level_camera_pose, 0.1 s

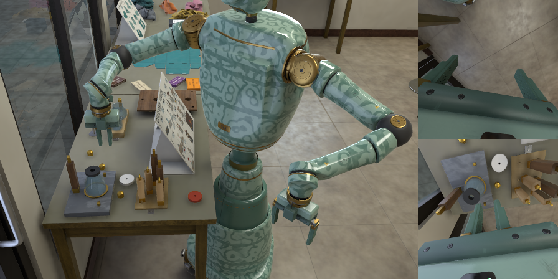R -348 816 1123, -1 100 -3, 99 1 12, 23. L 269 878 787, 0 100 0, 75 0 -66, 110. Base. Camera 1051, 2 58 82, 100 -3 0
R413704531499600497599501512023 L567719447500600500575500434110 B500500500

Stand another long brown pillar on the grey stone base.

R426704534499600505599500512023
